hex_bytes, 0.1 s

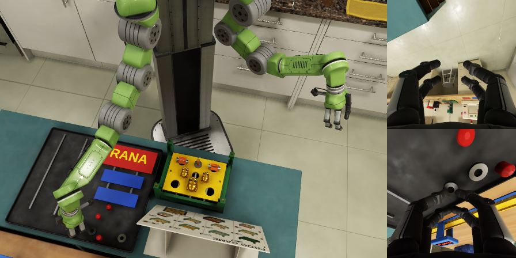R -461 1327 349, -21 96 -18, 66 0 -76, 13, tips 18 -14 147, 18 15 147, -18 6 143, -18 -6 143. L 538 1107 690, 32 90 -29, 59 5 81, 43, tips 18 30 146, 18 -29 146, -18 -30 146, -18 29 146. Base. Camera 1363, 0 86 51, 100 0 0

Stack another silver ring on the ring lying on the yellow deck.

87182F6F47E2807791FFC80080080080080A80C8008008008007EC80B800800800800800800A8A800800800800800800800800800800800800800800800
